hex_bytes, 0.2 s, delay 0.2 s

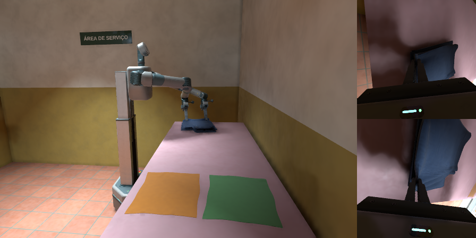R 73 493 2159, 6 85 -52, 9 -52 -85, 7. L 271 494 2180, 6 85 -52, 9 -52 -85, 7. Base. Camera 1371, 0 22 98, 100 2 0

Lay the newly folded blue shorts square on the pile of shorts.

8018008008007F47F8F168008008007FC7F980BF28800800800
